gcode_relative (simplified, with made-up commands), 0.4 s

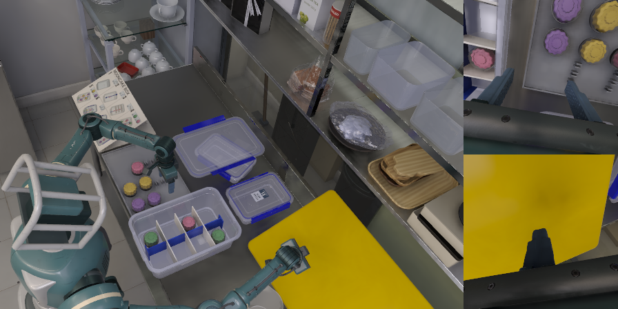R 758 -276 152, 62 18 -76, 0 97 22, 0. L 458 223 151, 1 -1 -100, 0 100 -1, 80. Base. Camera 55 -693 1508, 40 52 -76, 86 -49 11

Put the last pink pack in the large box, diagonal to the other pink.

T2 G91 G1 X-21.1 Y91.7 Z-22.7 A0.4 B-0.2 C0.5 S79.9
